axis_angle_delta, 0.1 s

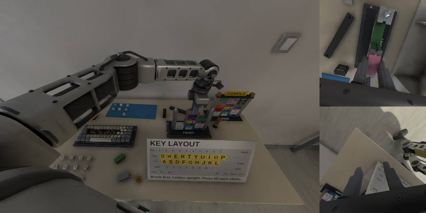R 300 -379 260, 0 0 -100, -94 35 0, 44. L 514 -16 169, -1 0 -100, -95 -30 1, 21. Base. Head 19 45. Camera 117 27 557, 67 23 -71, 33 -94 0

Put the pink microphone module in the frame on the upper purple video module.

left position: 0.0 0.0 -1.8; rotation: 0.12 -0.99 -0.05 0.1; gripper: 0.0
base: 0.0 0.0 0.0
